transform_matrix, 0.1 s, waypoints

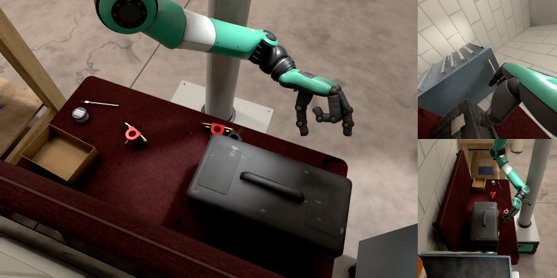R 103 345 261, 57 50 -65, 12 74 67, 60, tips 21 3 153, 22 113 155, 9 55 93. Camera 543 188 844, -46 -15 -88, -36 93 2
matrix: -0.811 0.117 0.574 0.103 0.459 0.735 0.499 0.345 -0.363 0.668 -0.650 0.261; gripper: 0.060; thumb: 0.021 0.003 0.153; index: 0.022 0.113 0.155; middle: 0.009 0.055 0.093

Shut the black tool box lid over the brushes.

matrix: -0.808 0.111 0.579 0.101 0.462 0.729 0.504 0.353 -0.366 0.675 -0.640 0.272; thumb: 0.022 0.003 0.153; index: 0.021 0.113 0.154; middle: 0.009 0.054 0.093
